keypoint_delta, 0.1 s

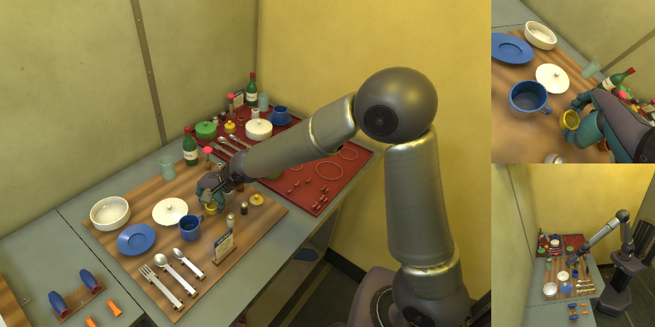R -88 672 574, 0 100 0, -75 0 66, 34, tips 15 22 124, 24 71 125, 6 71 125, -9 40 62, -21 39 56. Base. Camera 707, 0 67 74, 100 -1 0

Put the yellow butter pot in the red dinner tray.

R508461506489499510511499491t501508498i500495499m500496499r499500497l500500498
